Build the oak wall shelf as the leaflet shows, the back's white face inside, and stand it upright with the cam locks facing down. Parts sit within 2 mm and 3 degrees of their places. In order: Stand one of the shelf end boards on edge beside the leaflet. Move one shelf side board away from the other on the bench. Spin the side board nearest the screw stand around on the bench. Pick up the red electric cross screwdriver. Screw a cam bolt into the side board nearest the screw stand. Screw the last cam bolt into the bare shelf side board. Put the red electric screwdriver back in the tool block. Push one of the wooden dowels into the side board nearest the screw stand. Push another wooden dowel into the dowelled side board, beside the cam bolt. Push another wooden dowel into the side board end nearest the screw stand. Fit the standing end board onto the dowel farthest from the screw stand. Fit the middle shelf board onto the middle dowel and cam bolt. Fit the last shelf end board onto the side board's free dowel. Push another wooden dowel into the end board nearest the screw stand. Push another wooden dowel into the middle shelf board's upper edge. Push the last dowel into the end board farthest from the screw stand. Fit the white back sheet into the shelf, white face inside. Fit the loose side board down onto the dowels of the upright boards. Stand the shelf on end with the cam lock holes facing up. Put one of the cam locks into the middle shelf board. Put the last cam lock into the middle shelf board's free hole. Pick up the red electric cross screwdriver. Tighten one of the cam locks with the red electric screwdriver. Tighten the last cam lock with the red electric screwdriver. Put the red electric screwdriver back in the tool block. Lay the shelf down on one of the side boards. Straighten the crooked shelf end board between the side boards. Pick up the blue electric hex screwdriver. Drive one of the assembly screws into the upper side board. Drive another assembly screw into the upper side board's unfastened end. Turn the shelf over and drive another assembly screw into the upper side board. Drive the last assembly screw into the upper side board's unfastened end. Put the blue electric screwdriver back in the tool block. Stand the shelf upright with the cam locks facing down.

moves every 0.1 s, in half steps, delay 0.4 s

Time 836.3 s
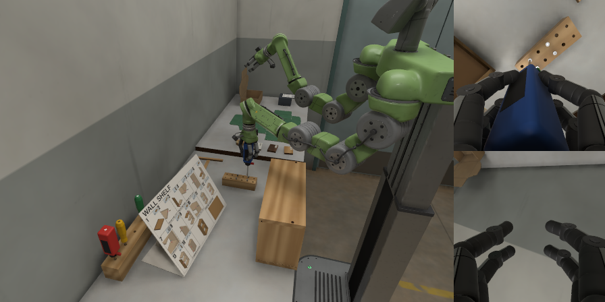C531 R534594650448558563447536423040t519472646i518528647m482528647r482472647e601613569 L527678532502600500450501587021t519517644i518480645m482483645r482517645e575619472

L503506497i503549462m503545468r503457470
Li503549463m503545469r503457471
Li503549463m503545469r503456471
L502506496i503549463m503545469r503456471
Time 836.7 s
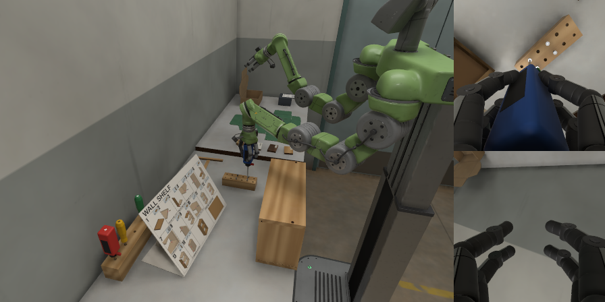C531 R534594650448558563447536423040t519472646i518528647m482528647r482472647e601613569 L527679533502600500451501587021t519517644i518480645m482483645r482517644e575620472

Li503549463m503545469r503457471
Li503549462m503545468r503456470
Li503549462m503545469r503456471
Li503549462m503545469r503456471
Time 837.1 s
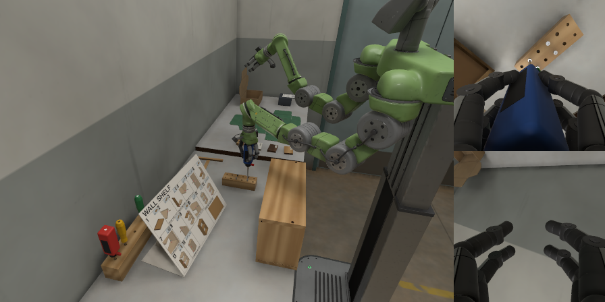C531 R534594650448558563447536423040t519472646i518528647m482528647r482472647e601613569 L527680533502600500451501587021t519517644i518480645m482483645r482517645e575620472

Li503549462m503545469r503456471
L502492496i503549462m503545469r503456471
L502474496i503549462m503545469r503456471
L501452499i503549462m503545469r503456471
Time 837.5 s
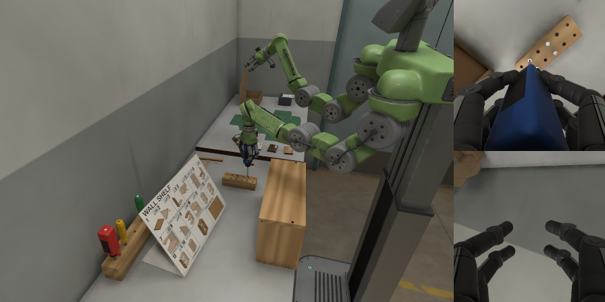C531 R534594650448558563447536423040t519472646i518528647m482528647r482472647e601613569 L527680533502600500451501587021t519517644i518480645m482483645r482517645e575620472

L503442497i503549462m503545469r503456471
L504444496i503549462m503545469r503456471
L503444497i503549462m503545469r503456471
L503444497i503549462m503545469r503456471
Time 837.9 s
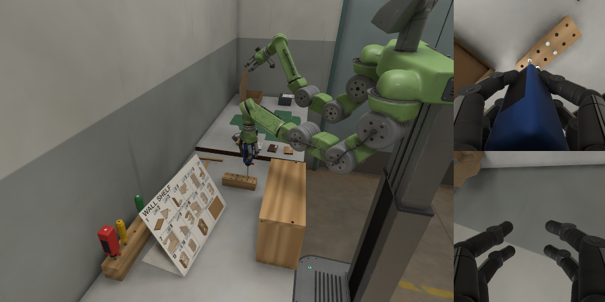C531 R534594650448558563447536423040t519472646i518528647m482528647r482472647e601613569 L527677532502600500451501587021t519517644i518481645m482483645r482517645e575619472

L503440497503502503500t498468482i503549462m503545469r503456471
L504440496504504504500i503549462m503545469r503456471
L506442497504506504500i503549462m503545469r503456471
L506444497503506506500i503549462m503544469r503456470
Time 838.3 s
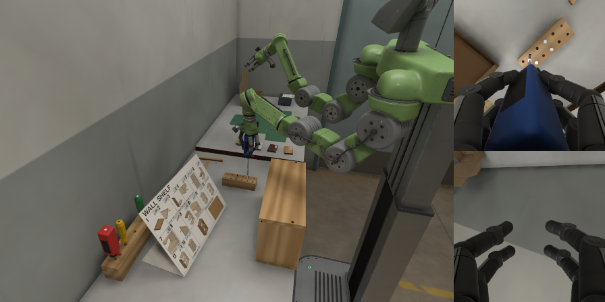C531 R534594650448558563447536423040t519472646i518528647m482528647r482472647e601613569 L527665533502600500451501587021t519517644i518481645m482483645r482517645e575613473

L507442499503506506500i503549462m503544469r503456470
L504444499503504503500i503549462m503544469r503456470
L504446499503504503500i503549462m503544469r503456470
L503446500503504503500i503549462m503544469r503456470
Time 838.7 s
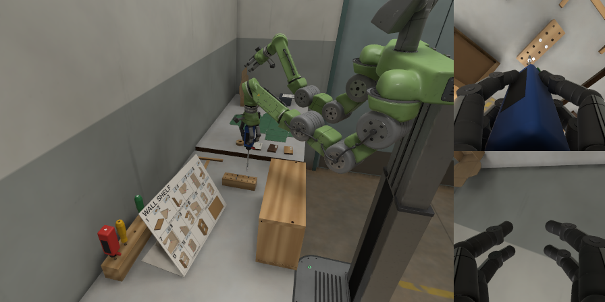C531 R534594650448558563447536423040t519472646i518528647m482528647r482472647e601613569 L528653533499600503454497589021t519518645i518481645m482483645r482517645e576608472

L504440502504504504500i503549462m503544469r503456470e498474507
L503432503504504504500i503549462m503544469r503456470e496476510
L500422506503506506500i503549462m503544469r503456470e491466517
Re497498503 L500424508i503549462m503544469r503456470e491454517
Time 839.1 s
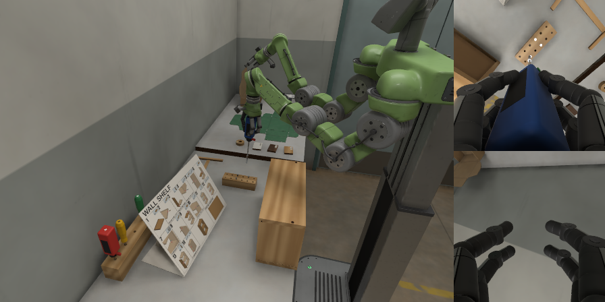C531 R534594650448558563447536423040t519472646i518528647m482528647r482472647e601613569 L528642533496600505457494590021t519518645i518481645m482483645r482517645e577602472

L500440508501502501500i503549462m503544469r503456470
L497452508501502501500i503549462m503544469r503456470
L496446510i503549462m503544469r503456471e487464518
L497450508i503549462m503544469r503456471
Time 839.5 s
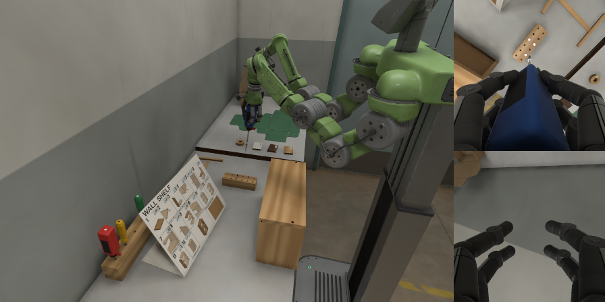C531 R534594650448558563447536423040t519472646i518528647m482528647r482472647e601613569 L528628535493599508460490591021t519518645i518481645m482483645r482517645e577596473

L500470503i503549462m503544469r503456470
Li503549462m503544469r503456470
Li503549462m503544469r503456471
Li503549462m503544469r503456471
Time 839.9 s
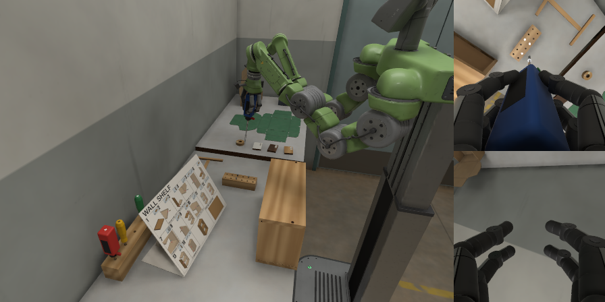C531 R534594650448558563447536423040t519472646i518528647m482528647r482472647e601614569 L527616538492599508461489592021t519518645i518481645m482483645r482517645e575588476

Li503549462m503544469r503456471
Li503549461m503544469r503456470
Li503549461m503544469r503456470 B495501500
Li503549461m503544469r503456470 B485503500
Li503549461m503544469r503456470 B472506500
L513490490i503549461m503544469r503456470 B461508499
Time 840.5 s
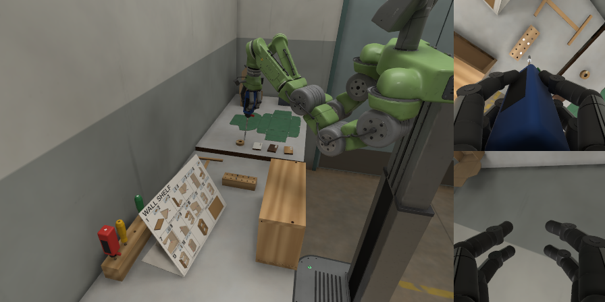C531 R534594650448558563447536423040t519472646i518528647m482528647r482472647e601614569 L527615538492599508461489592021t519518645i518481645m482483645r482517645e574585477

Li503549461m503544469r503456470 B452510499
Li503549461m503544469r503456470 B445511500
Li503549461m503544469r503456470 B439513500
Li503549461m503544469r503456470 B436513499
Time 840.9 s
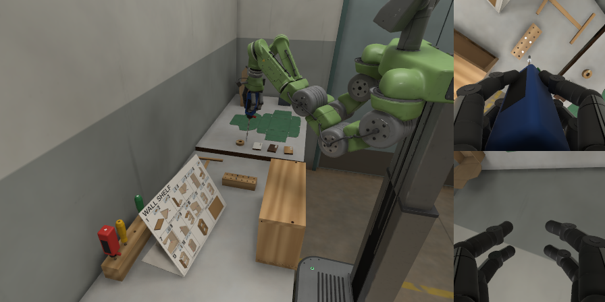C531 R538595648448558563447536423040t519472646i518528647m482528647r482472647e606614566 L530616537493599508461490592021t519518645i518481645m482483645r482517645e580585474

Li503549461m503544469r503456470 B436513499
Li503549461m503544469r503456470 B438513500
Li503549461m503544469r503456470 B442513500
Li503549461m503544469r503456470 B448511499
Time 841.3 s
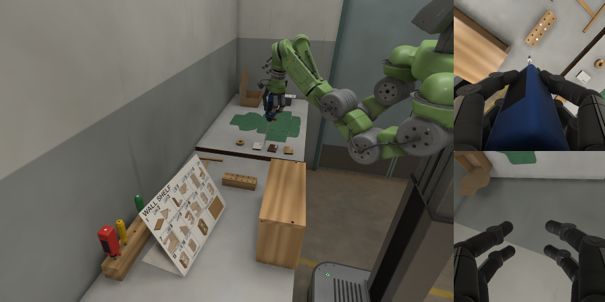C531 R561593636448557563447536423040t519472646i518528647m482528647r482472647e627614556 L554614525492599508462489592021t519518645i518481645m482483645r482517645e601585463

Li503549461m503544469r503456470 B456509499
Li503549461m503544469r503456470 B466507500
Li503549461m503544469r503456470 B477505500
Li503549461m503544469r503456470 B489502500
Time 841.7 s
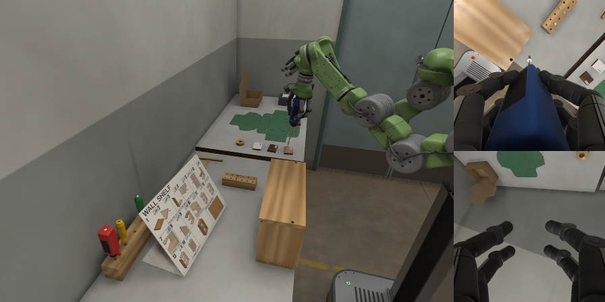C531 R586594624448558563447536423040t519472646i518528647m482528647r482472647e651614543 L578615512492599508462489592021t519518645i518481645m482483645r482517645e625585451

Li503549461m503544469r503456470
Li503549461m503544469r503456470
Li503549461m503544469r503456470
Li503549461m503544469r503456470
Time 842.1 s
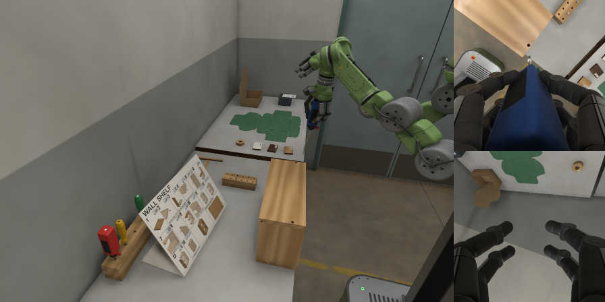C531 R601593617448557563447536424040t519472646i518528647m482528647r482472647e666613536 L592614505492599508462489592021t519518645i518481645m482483645r482517645e639585444

Li503549461m503544469r503456470
Li503549461m503544469r503456470
Li503549461m503544469r503456470
Li503549461m503544469r503456470
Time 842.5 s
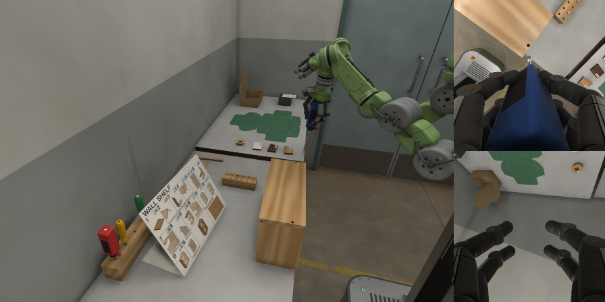C531 R599595617449558563447536423040t519472646i518528647m482528647r482472647e666614536 L591615506493599508462490592021t519518645i518481645m482483645r482517645e639585444

Li503549461m503544469r503456470
Li503549461m503544469r503456470
L500478500i503549461m503544469r503456470
R506494494 L500454506500498500500i503549461m503544469r503456470
